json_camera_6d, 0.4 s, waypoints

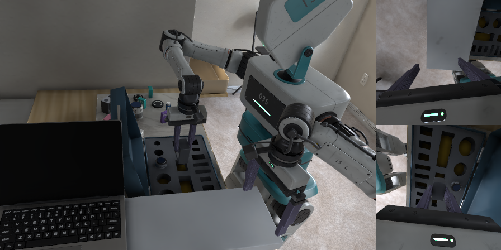R -18 78 1136, -10 79 61, -97 6 -24, 37. L 184 200 764, -10 79 61, -40 -59 70, 128. Base. Camera 1749, 10 -79 -61
{"right": {"position": [-0.018, 0.078, 1.136], "rotation": [0.231, 0.612, -0.756, -0.968, 0.065, -0.243], "gripper": 0.037}, "left": {"position": [0.184, 0.200, 0.764], "rotation": [-0.910, 0.175, -0.377, -0.404, -0.588, 0.701], "gripper": 0.128}, "base": [0.000, 0.000, 0.000]}

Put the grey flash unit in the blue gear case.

{"right": {"position": [-0.017, 0.095, 1.133], "rotation": [0.197, 0.609, -0.768, -0.975, 0.039, -0.219], "gripper": 0.028}, "left": {"position": [0.184, 0.199, 0.764], "rotation": [-0.910, 0.175, -0.377, -0.404, -0.589, 0.700], "gripper": 0.128}, "base": [0.000, 0.000, 0.000]}
